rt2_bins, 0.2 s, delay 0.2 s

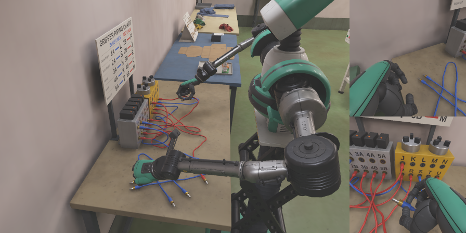R 415 -315 131, 11 49 -87, 96 -27 -2, 1, tips 19 34 107, 19 56 109, 7 45 63, -10 43 56, -22 42 51. L 433 322 180, -1 -50 -87, -100 3 -1, 13, tips 18 -27 106, 17 -67 108, 6 -43 74, -10 -40 66, -22 -39 59. Base. Camera 232 952 818, 16 -84 -53, -98 -18 0

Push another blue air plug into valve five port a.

0 138 139 134 128 128 87 255 128 128 128 128 128 128 128 128 128 128 128 128 128 128 128 128 128 128 128 128 128 219 128 128 128 128 128 128 128 128 128 128 128 128 128 128 128 128 128 128
